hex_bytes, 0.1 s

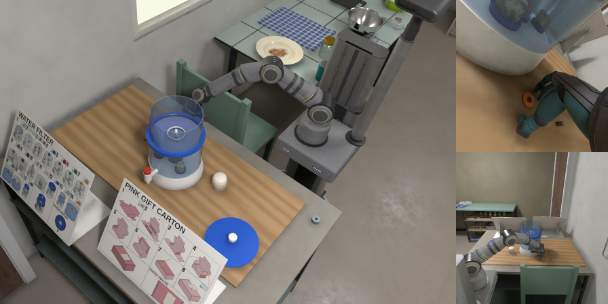R -66 1305 1208, 0 100 1, -85 1 -52, 35, tips 12 4 95, 13 66 91, 5 37 62. Base. Camera 1317, 9 75 66, 99 -11 0

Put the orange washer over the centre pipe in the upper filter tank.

7FE804804800800800AC17FD7D97FF800800800800800800800800800
